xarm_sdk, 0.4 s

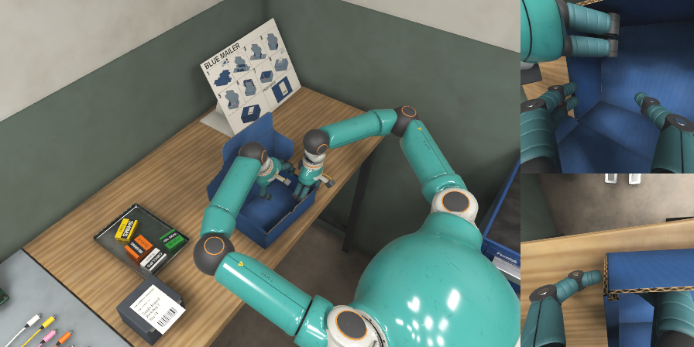R 481 -136 12, 1 1 -100, -6 100 0, 15, tips 0 -16 129, 12 16 131, -12 17 131. L 552 -73 66, 2 -49 -87, -3 87 -49, 81, tips 0 49 145, 12 -50 146, -12 -49 146. Base. Camera -53 616 1053, 49 -49 -72, -71 -70 0
right.set_servo_cartesian([481.3, -135.6, 12.0, 179.7, 0.8, -176.8])
right.set_gripper_position(104)
right.move_thumb(0.0, -16.0, 129.0)
right.move_index(11.5, 16.2, 130.6)
right.move_middle(-11.5, 16.8, 130.8)
left.set_servo_cartesian([552.1, -73.1, 66.2, -150.7, 0.4, -178.0])
left.set_gripper_position(548)
left.move_thumb(0.0, 48.8, 145.5)
left.move_index(11.5, -49.6, 146.4)
left.move_middle(-11.5, -49.5, 146.5)
base.move(0.0, 0.0, 0.0)

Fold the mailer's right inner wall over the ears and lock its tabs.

right.set_servo_cartesian([484.8, -135.0, 10.9, 179.8, 0.6, -176.8])
right.set_gripper_position(105)
right.move_thumb(0.0, -16.7, 129.1)
right.move_index(11.5, 15.7, 130.3)
right.move_middle(-11.5, 16.2, 130.2)
left.set_servo_cartesian([553.4, -65.1, 41.3, -155.6, -0.6, -177.7])
left.set_gripper_position(442)
left.move_thumb(0.0, 48.9, 145.0)
left.move_index(11.5, -14.9, 142.4)
left.move_middle(-11.5, -15.9, 142.6)
